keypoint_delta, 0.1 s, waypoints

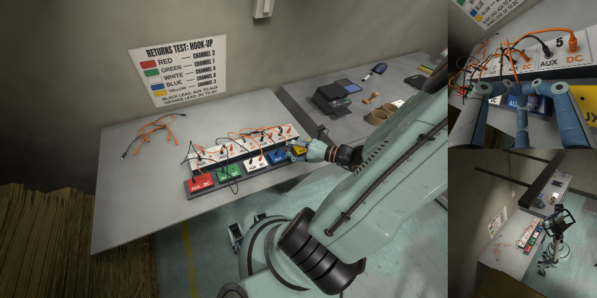R 273 542 355, -69 49 53, 58 81 1, 0, tips 0 -6 132, 5 3 132, -5 3 132. Base. Camera 1503, 0 85 53, 100 0 0

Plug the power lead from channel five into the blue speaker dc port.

R500501500486481500514520500t500521481i474485471m526486471 B500500500
